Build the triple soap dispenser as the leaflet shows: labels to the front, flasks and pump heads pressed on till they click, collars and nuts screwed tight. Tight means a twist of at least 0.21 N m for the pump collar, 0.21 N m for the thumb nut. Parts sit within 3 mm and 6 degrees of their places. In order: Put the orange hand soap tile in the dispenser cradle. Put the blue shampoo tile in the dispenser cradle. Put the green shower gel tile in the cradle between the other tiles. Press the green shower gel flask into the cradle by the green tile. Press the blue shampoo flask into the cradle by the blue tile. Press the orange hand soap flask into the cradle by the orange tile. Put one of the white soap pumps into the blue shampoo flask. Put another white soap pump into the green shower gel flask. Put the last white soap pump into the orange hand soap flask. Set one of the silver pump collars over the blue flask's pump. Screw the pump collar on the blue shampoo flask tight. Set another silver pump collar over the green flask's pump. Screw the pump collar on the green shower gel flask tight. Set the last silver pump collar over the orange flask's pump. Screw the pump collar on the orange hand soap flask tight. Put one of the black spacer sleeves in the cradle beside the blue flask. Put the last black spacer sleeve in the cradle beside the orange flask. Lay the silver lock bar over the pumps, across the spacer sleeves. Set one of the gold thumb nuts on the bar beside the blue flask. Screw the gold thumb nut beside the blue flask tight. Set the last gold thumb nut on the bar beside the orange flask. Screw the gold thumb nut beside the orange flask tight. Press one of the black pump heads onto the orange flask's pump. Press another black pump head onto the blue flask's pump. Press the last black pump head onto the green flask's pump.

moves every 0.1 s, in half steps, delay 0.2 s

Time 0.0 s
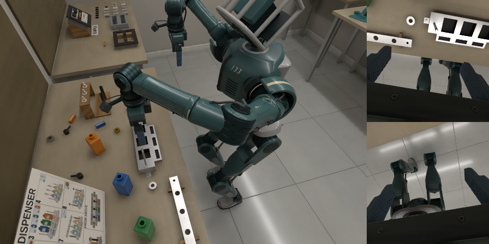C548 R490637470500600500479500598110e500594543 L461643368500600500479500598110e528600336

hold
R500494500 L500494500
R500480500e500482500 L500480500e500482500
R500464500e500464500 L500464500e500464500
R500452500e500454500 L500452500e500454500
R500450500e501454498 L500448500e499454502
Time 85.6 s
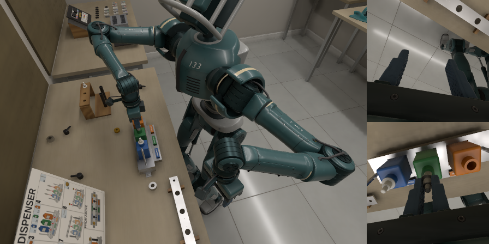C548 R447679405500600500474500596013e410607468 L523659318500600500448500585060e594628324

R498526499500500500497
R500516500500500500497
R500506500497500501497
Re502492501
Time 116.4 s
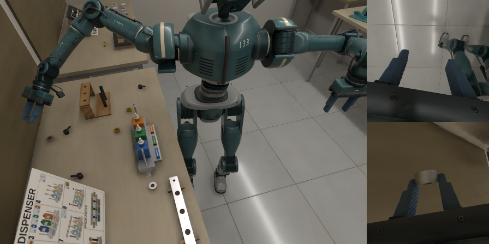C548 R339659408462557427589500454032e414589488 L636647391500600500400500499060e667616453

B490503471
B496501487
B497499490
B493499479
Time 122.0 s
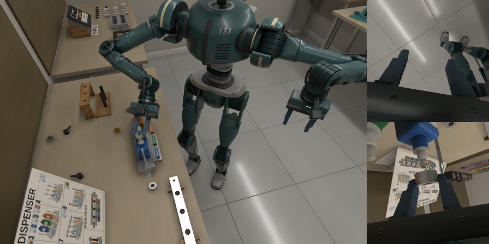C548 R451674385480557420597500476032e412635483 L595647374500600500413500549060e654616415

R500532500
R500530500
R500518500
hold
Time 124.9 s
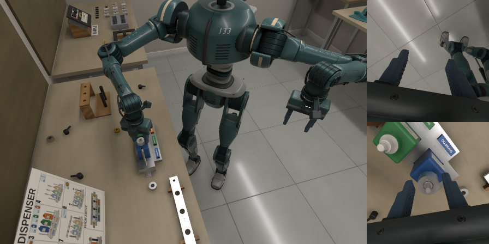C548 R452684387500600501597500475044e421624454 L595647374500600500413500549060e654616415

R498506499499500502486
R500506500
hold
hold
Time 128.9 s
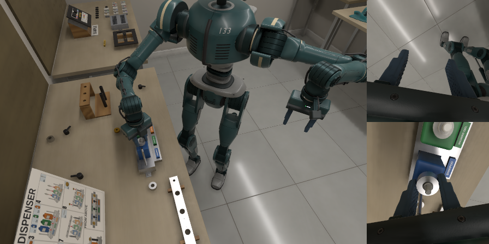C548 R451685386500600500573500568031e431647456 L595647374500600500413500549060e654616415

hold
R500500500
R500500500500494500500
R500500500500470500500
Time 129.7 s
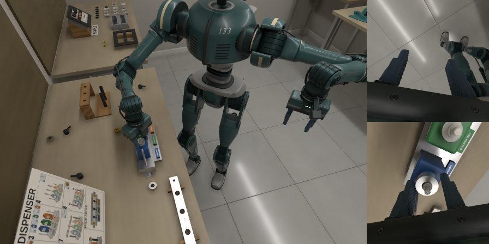C548 R452685387500600500550500586039e430645456 L595647374500600500413500549060e654616415

R500500500500386500500
R497498501501384498500
R500500500503386499500
R500500500501386498500
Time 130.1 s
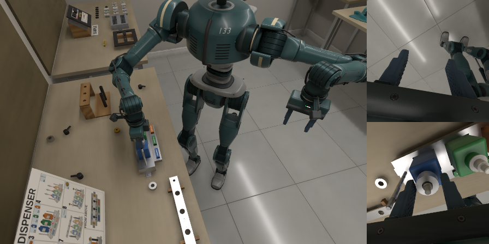C548 R452685387500600500470500595039e426640456 L595647374500600500413500549060e654616415

R500500500501384498500
R499500502501384498500e489478499
R500500500500386500500
R500498500500384500500
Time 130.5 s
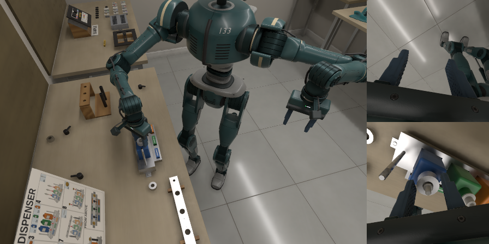C548 R452685387500600500408500540039e425636456 L595647374500600500413500549060e654616415

R500498500501384498500
R498500499503386499500
R498500499502386501500
R500500500501386498500e494480499
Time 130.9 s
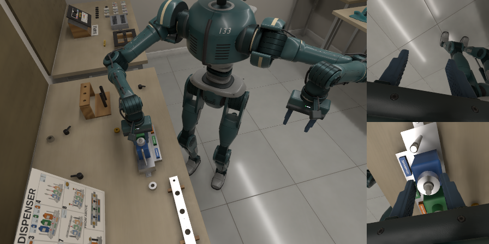C548 R452685387500600500410500457039e423632455 L595647374500600500413500549060e654616415

R500500500501384498500
R498500499501384498500
R500500500501386498500
R500500500500386500500
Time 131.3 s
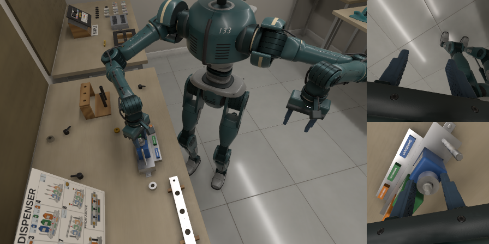C548 R451685386499600500473500404039e422629455 L595647374500600500413500549060e654616415

R500498500500388500500
R500500500501408498500
R500500500501434498500e497488498
R500500500500464500500
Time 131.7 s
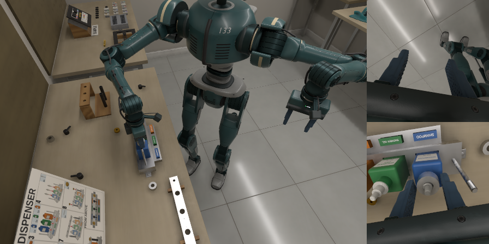C548 R451685386499600500552500414039e422627455 L595647374500600500413500549060e654616415

hold
R500500500500498500500
R500500500
hold
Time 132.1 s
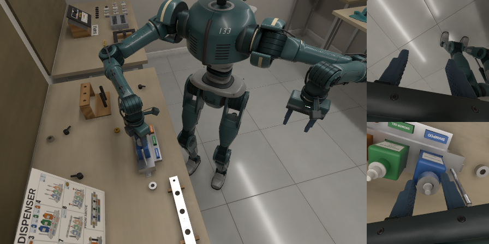C548 R451685386499600500570500429039e421626454 L595647374500600500413500549060e654616415

hold
hold
R499498497499500497491
hold
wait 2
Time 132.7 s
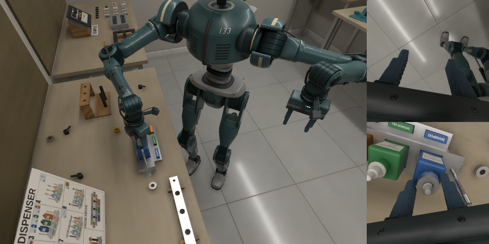C548 R451685386501600499570499429032e421626455 L595647374500600500413500549060e654616415

R499500502500504500500
R499502502500526500500
R500502500499554502500
R500502500499580502500
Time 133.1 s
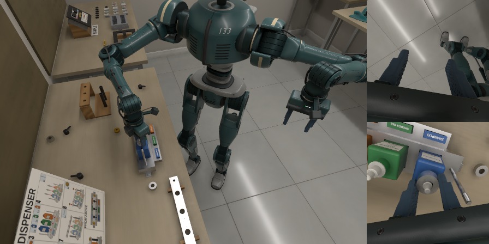C548 R451685386501600499564499423032e421626455 L595647374500600500413500549060e654616415

R500502500500596500500
R500502500500602500500
R500502500500606500500e503508499
R500502500500606500500
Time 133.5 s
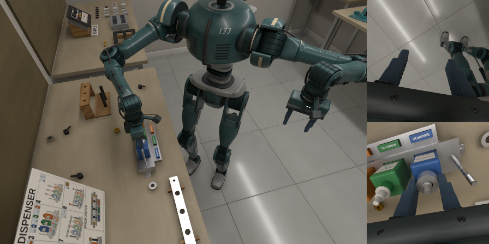C548 R451685386500600499504499400032e422629455 L595647374500600500413500549060e654616415

R500502500500606500500
R501502498500606500500
R501502498500606500500
R501502498500606500500e503510502
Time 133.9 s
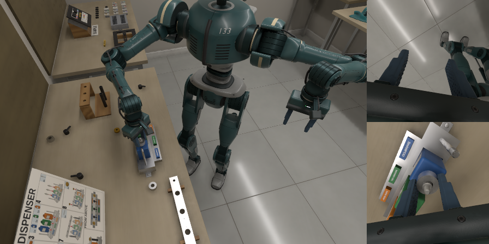C548 R451685386500600500432500427032e423631455 L595647374500600500413500549060e654616415

R501502498500606500500
R501502498498606499500
R501502498498606499500
R501502498500606500500
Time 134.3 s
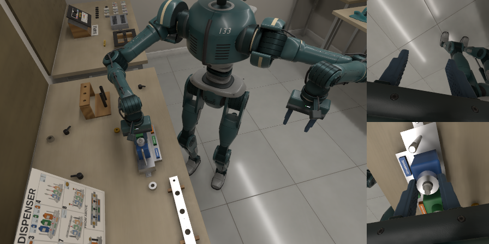C548 R451685387500600500400500496032e424634456 L595647374500600500413500549060e654616415

R501502498500606500500
R501502498500606500500e506512501
R501502498500606500500
R500502500500606500500
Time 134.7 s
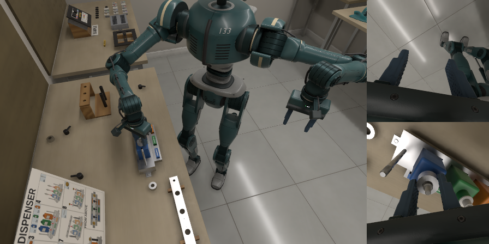C548 R452685386501600500426501568032e425638456 L595647374500600500413500549060e654616415

R500502500500606500500
R500502500500606500500
R500502500500606500500
R500502500500606500500e511518501
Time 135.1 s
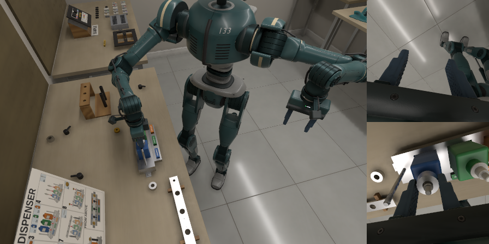C548 R451685386501600499496501600032e427642456 L595647374500600500413500549060e654616415

R500502500500602500500
R500502500500584500500
R500502500502562501500
R500500500502534501500
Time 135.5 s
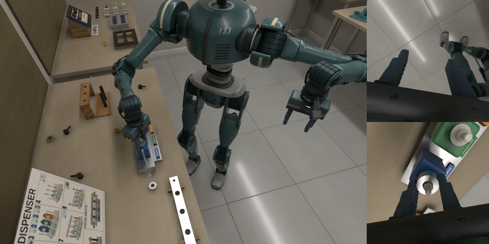C548 R451685386501600499563500578032e430646457 L595647374500600500413500549060e654616415

hold
hold
R500500500500500500508
hold
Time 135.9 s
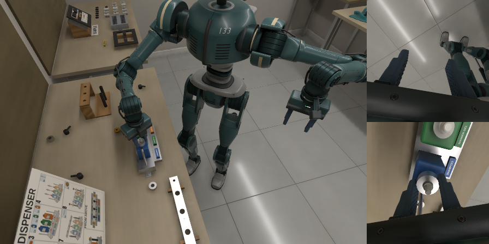C548 R451685386500600500574500568032e431647456 L595647374500600500413500549060e654616415

hold
R500500500
R500500500500494500500
R500500500498470499500
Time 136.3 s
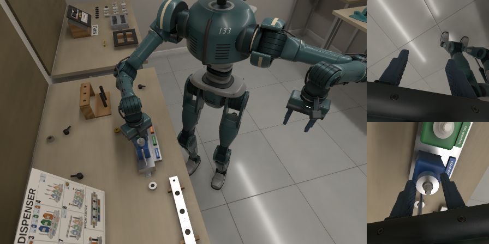C548 R451685386500600500574500567040e431647456 L595647374500600500413500549060e654616415

R500500500498442499500e487484502
R500500500500414500500
R500500500500394500500
R500500500500386500500
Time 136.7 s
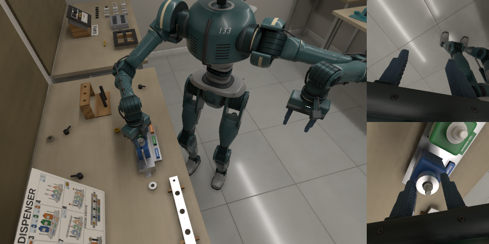C548 R451685386501600499542501591040e429644456 L595647374500600500413500549060e654616415

R499500502500384500500
R500498500500384500500e485474498
R500500500500382500500
R498500499500384500500
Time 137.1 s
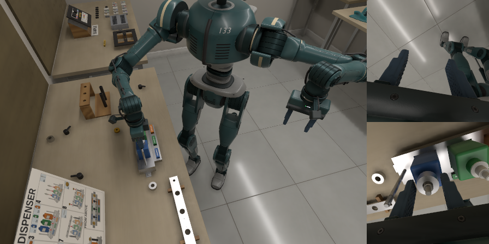C548 R452685386500600499459501591040e426639456 L595647374500600500413500549060e654616415

R500500500500384500500
R500500500500384500500
R500498500500382500500
R500500500500382500500e493480496
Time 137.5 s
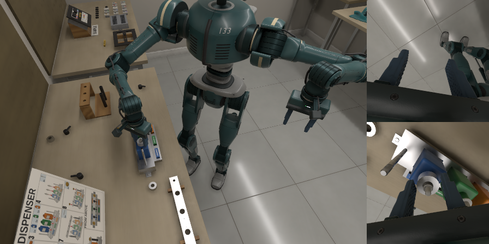C548 R451685386500600499404501528040e424636456 L595647374500600500413500549060e654616415

R498500499500384500500
R498500499502384501500
R500500500502384501500
R502500501500382500500
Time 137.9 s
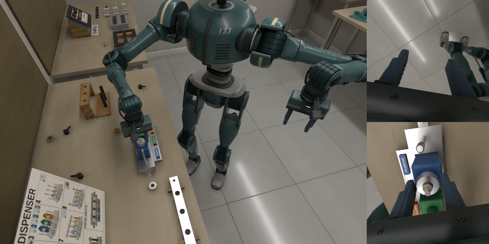C548 R451685386500600499416500445040e423632455 L595647374500600500413500549060e654616415

R499500502500382500500e492482502
R498498499500382500500
R500498500501384498500
R500500500501384498500
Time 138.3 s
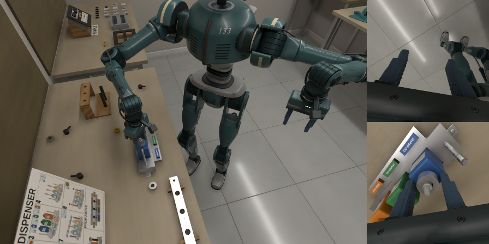C548 R451685386500600499488499401040e422629455 L595647374500600500413500549060e654616415

R500500500500388500500
R500500500500408500500
R500500500500432500500e497486498
R500500500500464500500
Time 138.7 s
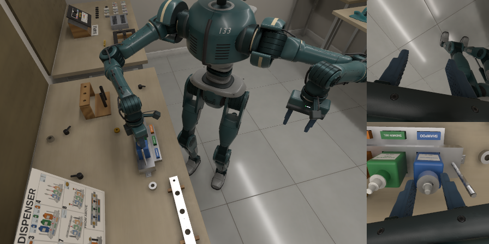C548 R451685386500600499562499422040e422627455 L595647374500600500413500549060e654616415

R500500500
hold
hold
R500500500500500500491
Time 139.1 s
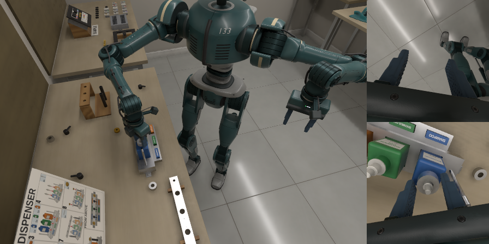C548 R451685386500600499574499433040e421625455 L595647374500600500413500549060e654616415

hold
hold
hold
R500500500500514500500
R500502500500540500500
